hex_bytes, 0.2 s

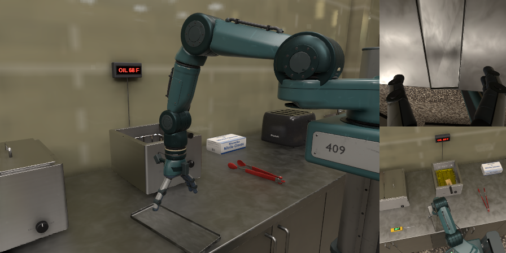R -38 361 702, 0 100 0, 67 0 74, 106, tips 0 -75 116, 10 74 116, -10 73 116. Camera 461, 0 21 98, 100 0 0

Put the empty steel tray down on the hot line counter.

7717ED6BC800800800000800800800800800800800800800
